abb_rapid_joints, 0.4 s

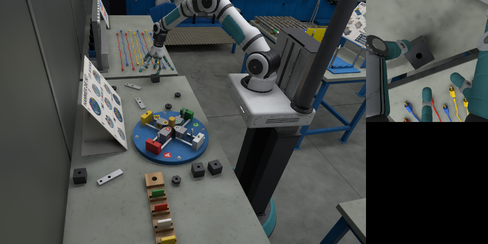R joints 53 52 76 11 49 7, 483 -505 76, 15 5 -99, 39 -92 2, 82, tips 0 -49 147, 111 -36 131, 29 40 147, -29 40 147, -111 -36 131. Torso joints 748. Base. Camera 602 956 835, -17 -76 -62, -98 16 8
MoveAbsJ [53.2,52.5,76.4,11.2,48.6,6.6], vmax, fine, tool0;
g_MoveTo 82.0;
Set_thumb [0.0,-49.0,146.7];
Set_index [111.0,-35.9,131.0];
Set_middle [29.0,39.7,146.8];
Set_ring [-28.8,39.5,146.7];
Set_little [-111.3,-36.1,130.7];
Set_torso [747.7];
Set_base [0.0,0.0,0.0];

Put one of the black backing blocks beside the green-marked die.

MoveAbsJ [53.0,55.3,76.5,11.6,45.1,6.5], vmax, fine, tool0;
g_MoveTo 82.5;
Set_thumb [0.0,-48.4,146.6];
Set_index [112.9,-36.7,129.7];
Set_middle [28.7,39.4,146.7];
Set_ring [-28.4,39.2,146.4];
Set_little [-113.5,-36.7,128.4];
Set_base [0.0,-0.2,0.0];
